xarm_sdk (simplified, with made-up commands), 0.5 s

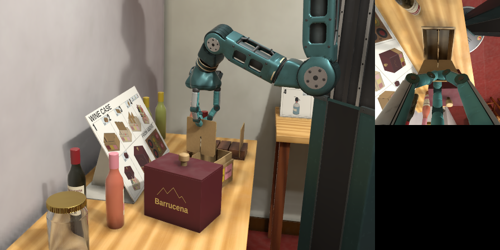R 230 -230 208, 3 3 -100, -7 100 3, 0, tips 0 -4 150, 4 2 150, -10 6 153. Base. Camera 760 811 537, -41 -87 -28, -91 42 2
arm.set_servo_cartesian([229.7, -229.5, 207.7, 178.3, 1.8, -175.9])
arm.set_gripper_position(0)
arm.move_thumb(0.0, -4.2, 150.4)
arm.move_index(3.8, 2.2, 150.1)
arm.move_middle(-9.7, 5.6, 152.6)
base.move(0.0, 0.0, 0.0)

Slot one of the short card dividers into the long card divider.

arm.set_servo_cartesian([229.5, -228.6, 152.3, 178.2, 2.1, -176.0])
arm.set_gripper_position(111)
arm.move_thumb(0.0, 12.6, 139.0)
arm.move_index(-18.7, -10.8, 131.5)
arm.move_middle(17.5, -9.9, 132.2)
